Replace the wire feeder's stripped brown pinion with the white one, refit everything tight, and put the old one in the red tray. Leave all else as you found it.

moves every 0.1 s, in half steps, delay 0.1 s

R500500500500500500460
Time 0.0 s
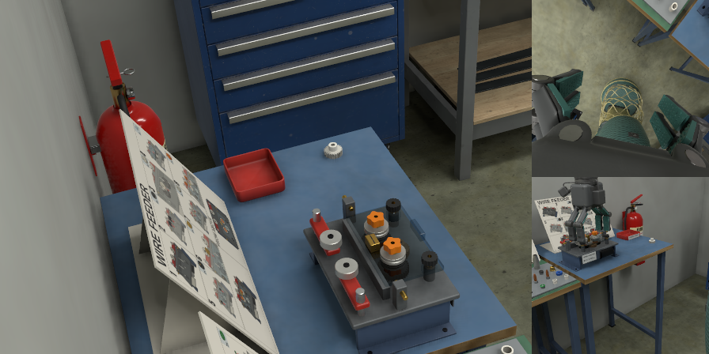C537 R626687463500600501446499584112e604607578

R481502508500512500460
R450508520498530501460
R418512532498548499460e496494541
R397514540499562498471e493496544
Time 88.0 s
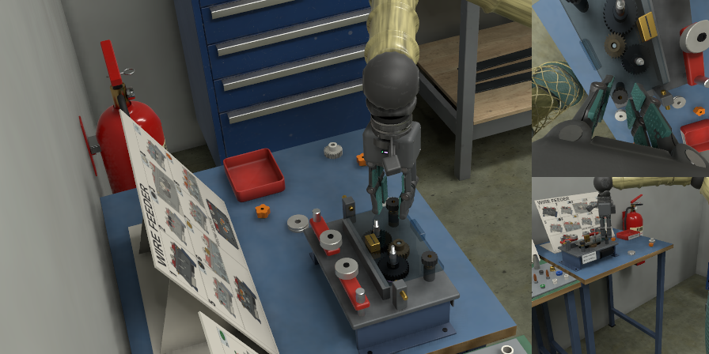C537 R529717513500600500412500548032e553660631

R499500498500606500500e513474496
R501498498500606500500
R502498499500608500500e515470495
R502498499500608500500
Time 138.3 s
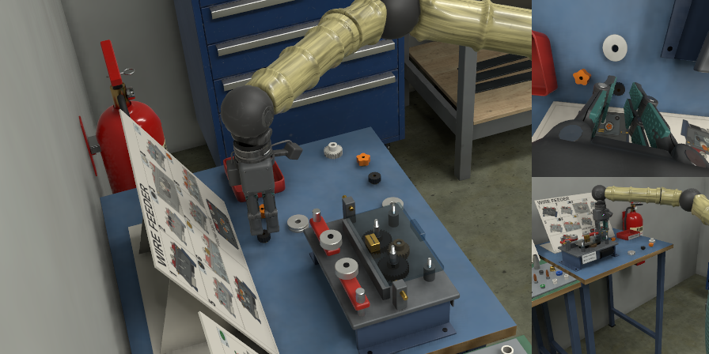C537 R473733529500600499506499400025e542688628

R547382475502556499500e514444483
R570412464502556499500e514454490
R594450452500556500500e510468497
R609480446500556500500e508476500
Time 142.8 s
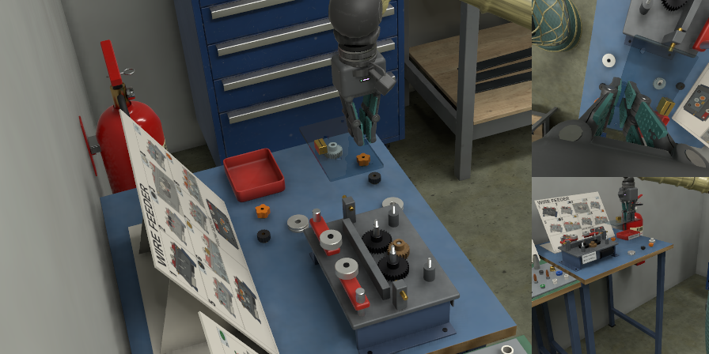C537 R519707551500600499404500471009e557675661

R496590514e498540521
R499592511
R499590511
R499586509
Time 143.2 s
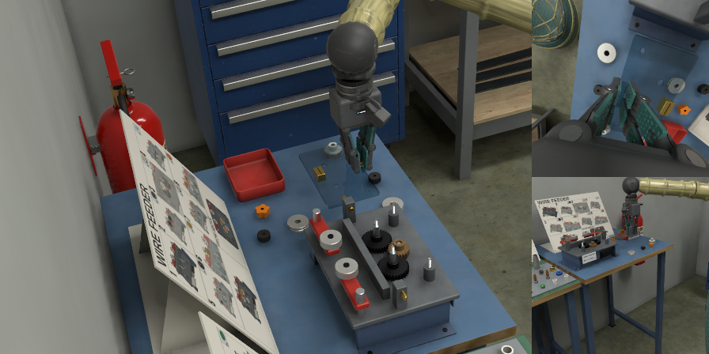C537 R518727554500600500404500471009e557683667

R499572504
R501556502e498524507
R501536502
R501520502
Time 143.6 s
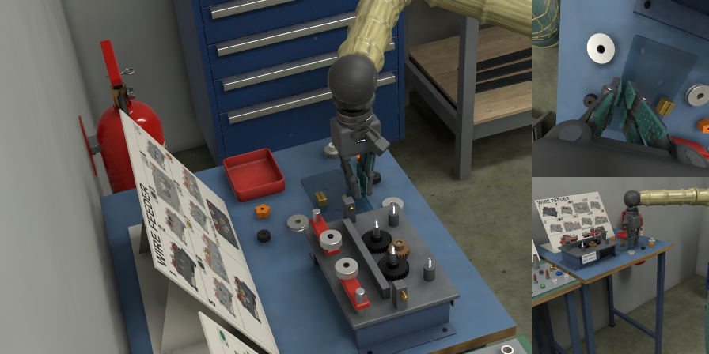C537 R518742555500600500404500471009e557689669

hold
hold
R500498500
hold
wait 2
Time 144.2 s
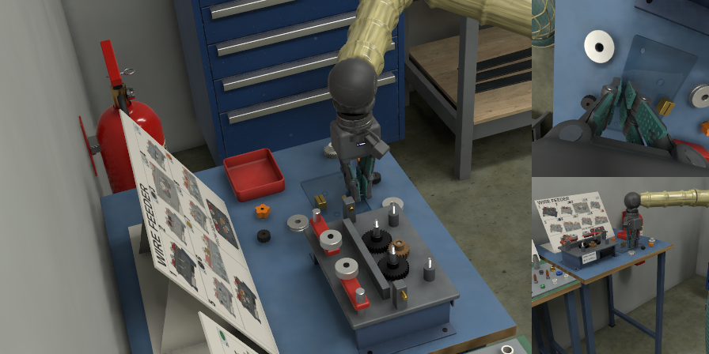C537 R517743556500600500404500471009e557690670

R501498498500500500516
hold
hold
hold
hold
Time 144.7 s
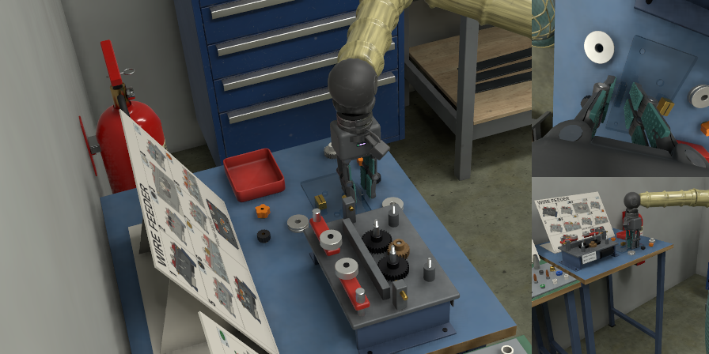C537 R518743555500600500404500471026e557690670

R503480495500496500500
R505450488500490500500
R508426466500480500500
R511414442500472500500e484458446
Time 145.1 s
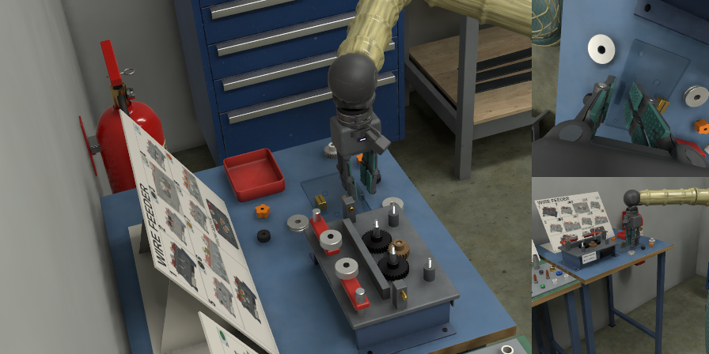C537 R518738555500600499405500468026e557688669

R514410424502466501500e479456431
R517410418500464500500e480450422
R519414413500464500500e481452418
R518422409500466500500e484454413
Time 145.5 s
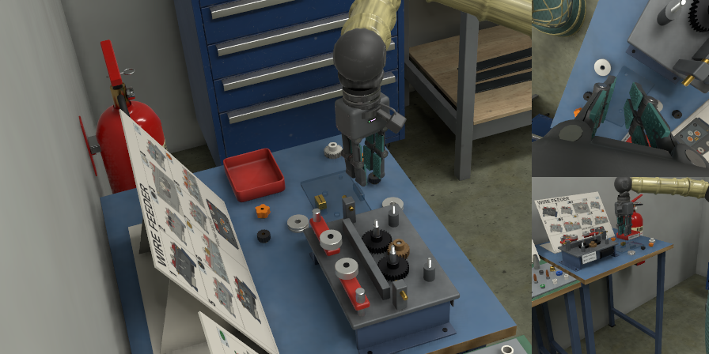C537 R521719540500600500416500446026e553678655

R520448395500466500500e483460405
R522474387500466500500e482472399
R522492382500466500500e482482395
R523502384498466501500e485488398
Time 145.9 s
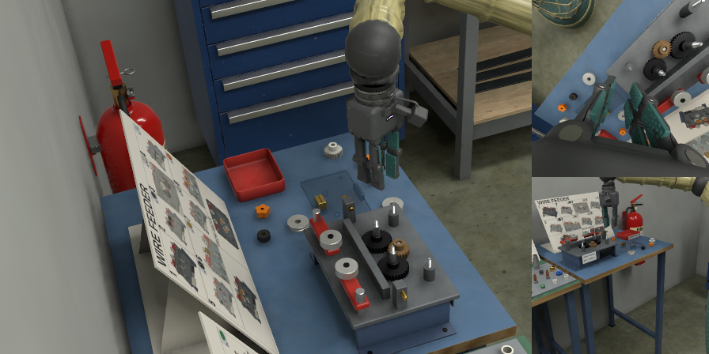C537 R525707518501600500432501426026e549669635

R520514402499470502500e488498414
R515528426499476502500
R508542458498484501500
R502544485
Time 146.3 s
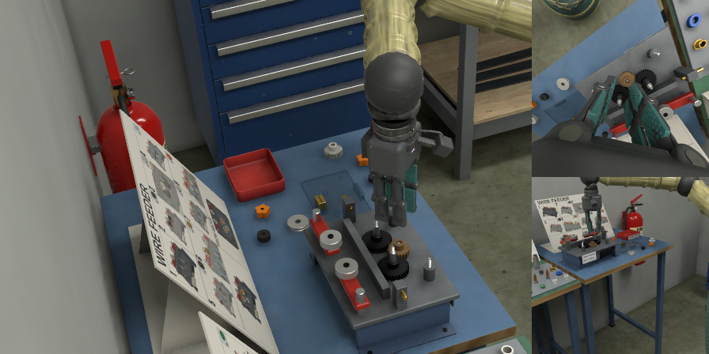C537 R529710497500600501450501413026e547668615

R500530500
hold
R502500499
R502500499
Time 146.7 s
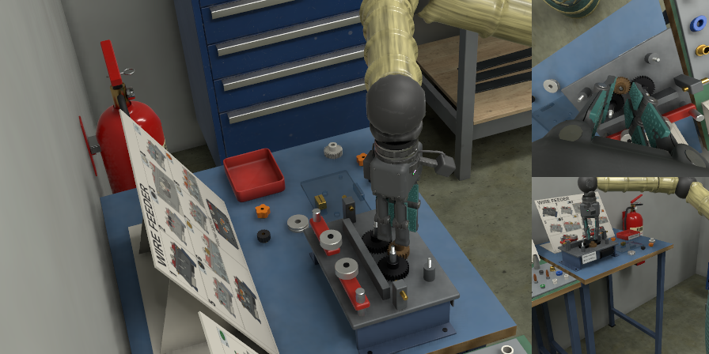C537 R529717496500600500453500412026e546670614

hold
R500510500
R501524498e494516500
R501532498
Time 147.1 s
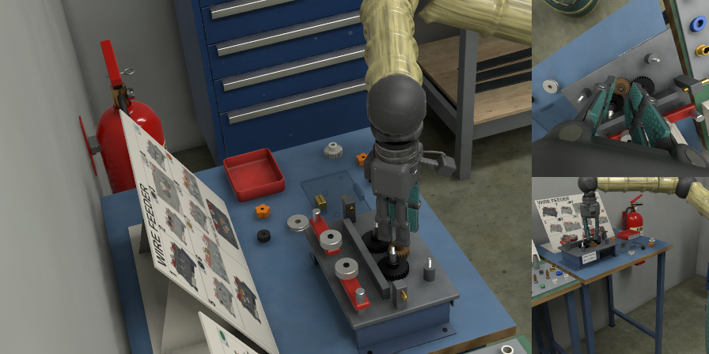C537 R529717495500600500453500412026e546671615

R500530500500500500474
R501518502
hold
R502500499
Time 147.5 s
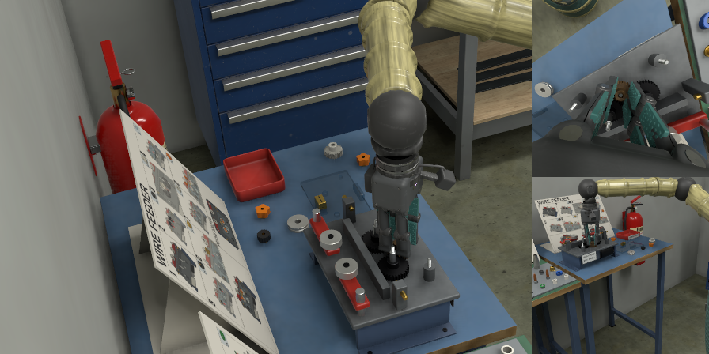C537 R529723495500600500453500412013e545673615

hold
hold
R502480499
R502460499
R502450499e505484496
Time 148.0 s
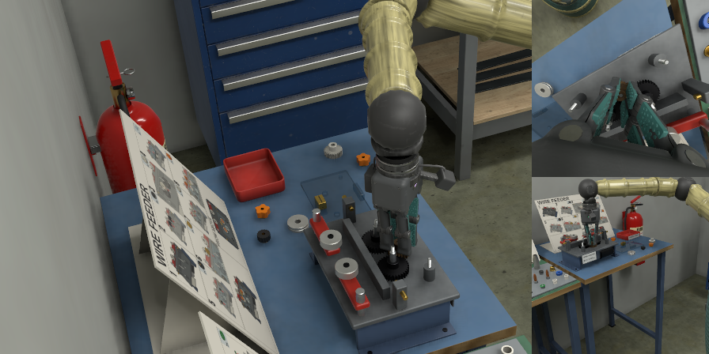C537 R529722495500600500453500412013e545673615

R500452500e505486494
R500452500e506482494
R499452502e508482498
R484456522e506488513
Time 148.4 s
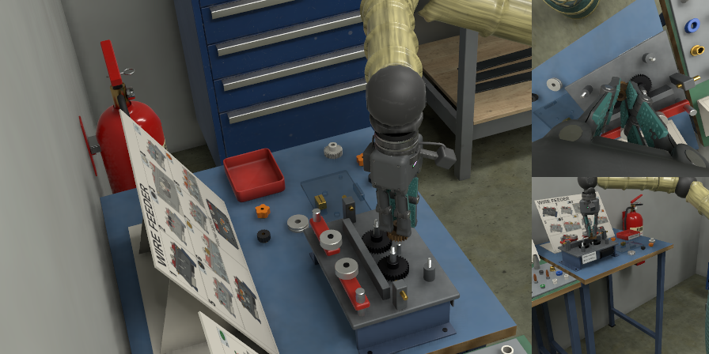C537 R529712495500600500453500412013e546669614

R464464547e506494534
R443478574e504504555
R430492591e502516568
R424500601e503520572
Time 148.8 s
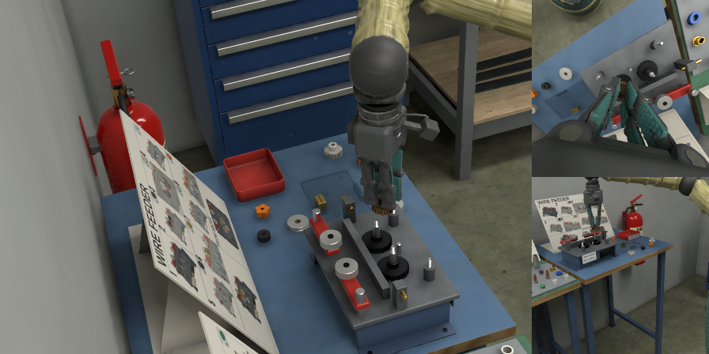C537 R522704505500600500453500412013e548668621

R424504601e505522570
R424512601e505526565
R426524598e507528565
R427538596e506534559
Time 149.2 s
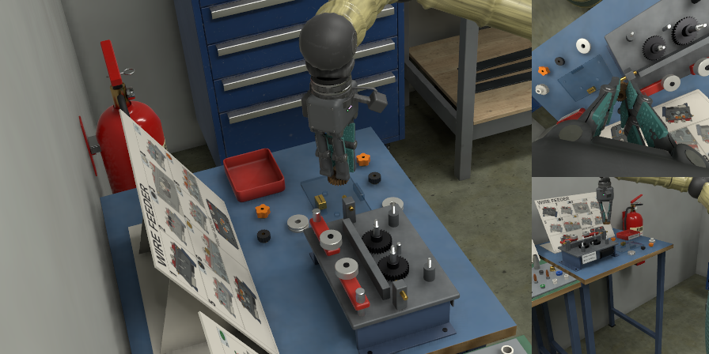C537 R506705526500600499453500412013e548673636

R428548593e505536557
R430554593e506536553
R430552593e506534548
R432552592e507534544
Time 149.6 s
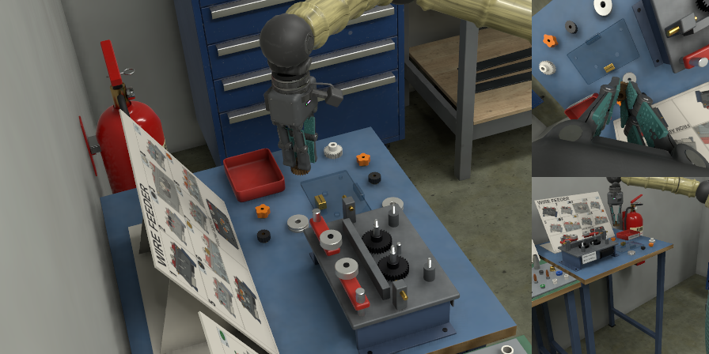C537 R490715547501600499453500412013e550680649

R431550590e508530539
R437546582e508526533
R446540571e506522525
R458532555e503518518
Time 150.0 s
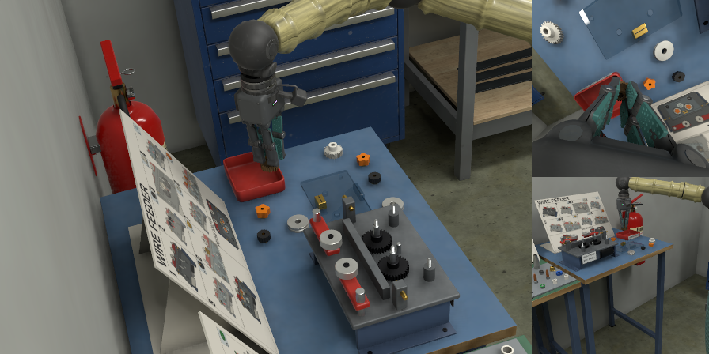C537 R475726566501600499453500412013e551687657

R469522541e501512510
R484510522
hold
hold
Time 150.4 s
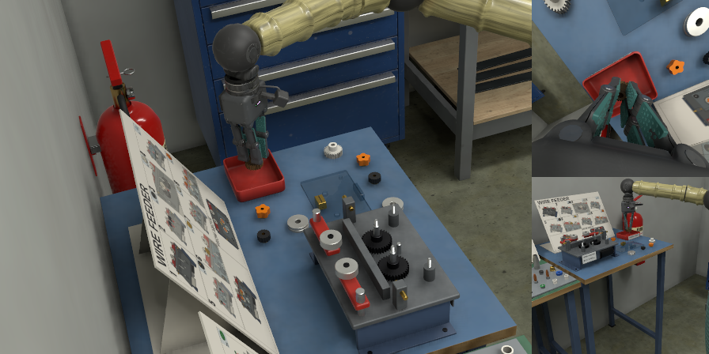C537 R467731575500600499453500412013e552690660

hold
hold
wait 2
R503498497
hold
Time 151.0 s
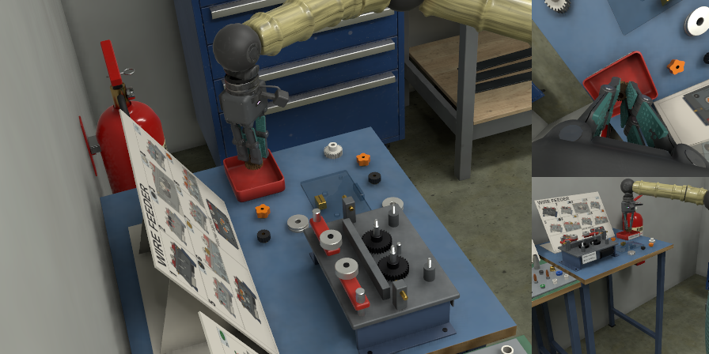C537 R467731575500600500453500412013e552690660

hold
hold
R500516500
R500532500
R502542499
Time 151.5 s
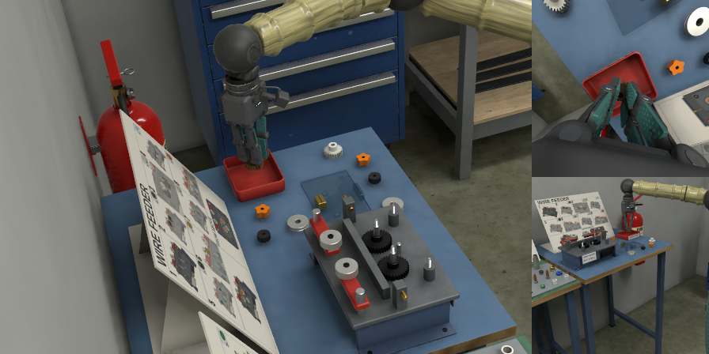C537 R468732575500600500453500412013e552690660

R502538499
R502526499
R501514498
R501508498
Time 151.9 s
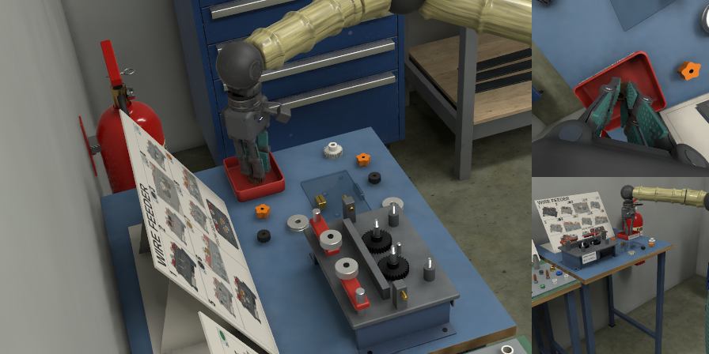C537 R468740575500600500453500412013e552692661

hold
hold
R500500500
hold
hold
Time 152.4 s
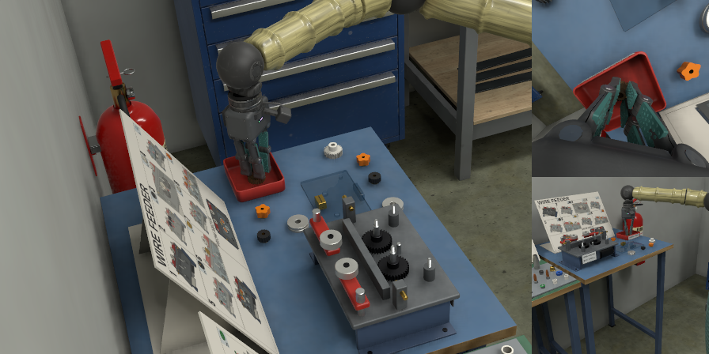C537 R468740575500600500453500412013e552692661

hold
R502498499
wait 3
R499498498500500500514
hold
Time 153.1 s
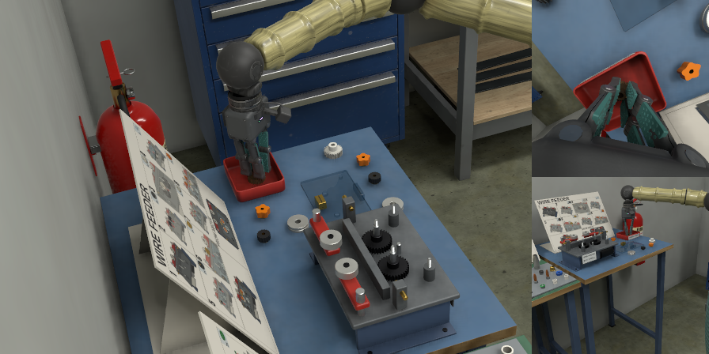C537 R468740575500600500453500412013e552692661

hold
hold
R504494501500500500503
R507474502
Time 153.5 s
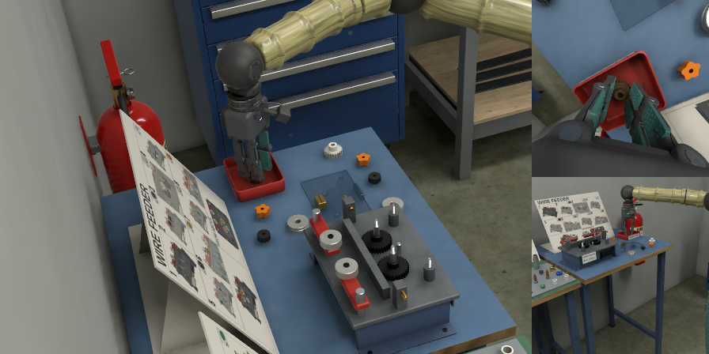C537 R467740575500600500453500412029e552692661

R519454507
R551456518
R583472533e536508569
R599486543e544520583
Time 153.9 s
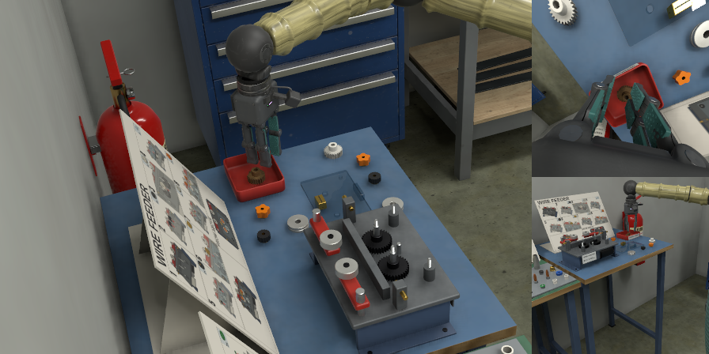C537 R475732578500600500453500412030e554690665

R603496544e546526582
R605502541e546528576
R600506538e546528569
R583512533501500498500e540526557
